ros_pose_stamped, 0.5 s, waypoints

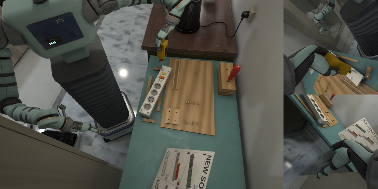R 439 -50 109, 0 0 -100, 47 88 0, 81, tips 13 -10 103, 18 89 104, 3 90 105. L 220 445 256, 0 0 -100, -44 90 0, 37, tips 13 -14 104, 18 -64 105, 4 -63 105. Base. Camera 769 163 819, -50 12 -86, 38 92 -9
right_pose: {position: {x: 0.4387, y: -0.0495, z: 0.1088}, orientation: {x: 0.243, y: 0.970, z: 0.000, w: 0.001}}
right_gripper: {position: 0.0806}
right_thumb: {thumb_x: 0.0126, thumb_y: -0.0104, thumb_z: 0.1033}
right_index: {index_x: 0.0178, index_y: 0.0890, index_z: 0.1043}
right_middle: {middle_x: 0.0034, middle_y: 0.0896, middle_z: 0.1053}
left_pose: {position: {x: 0.2200, y: 0.4450, z: 0.2562}, orientation: {x: -0.223, y: 0.975, z: 0.000, w: 0.000}}
left_gripper: {position: 0.0372}
left_thumb: {thumb_x: 0.0126, thumb_y: -0.0136, thumb_z: 0.1045}
left_index: {index_x: 0.0183, index_y: -0.0642, index_z: 0.1054}
left_middle: {middle_x: 0.0036, middle_y: -0.0625, middle_z: 0.1046}
base: {forward: 0.0000, left: 0.0000, turn_left: 0.000}

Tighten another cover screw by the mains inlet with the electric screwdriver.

right_pose: {position: {x: 0.4387, y: -0.0503, z: 0.1087}, orientation: {x: 0.249, y: 0.969, z: 0.001, w: -0.002}}
right_thumb: {thumb_x: 0.0126, thumb_y: -0.0103, thumb_z: 0.1033}
left_pose: {position: {x: 0.2200, y: 0.4450, z: 0.3012}, orientation: {x: -0.224, y: 0.975, z: 0.001, w: 0.000}}
left_gripper: {position: 0.0224}
left_thumb: {thumb_x: 0.0166, thumb_y: -0.0376, thumb_z: 0.0985}
left_index: {index_x: 0.0179, index_y: -0.0475, index_z: 0.1013}
left_middle: {middle_x: 0.0034, middle_y: -0.0566, middle_z: 0.1029}
base: {forward: 0.0000, left: -0.0001, turn_left: -0.001}
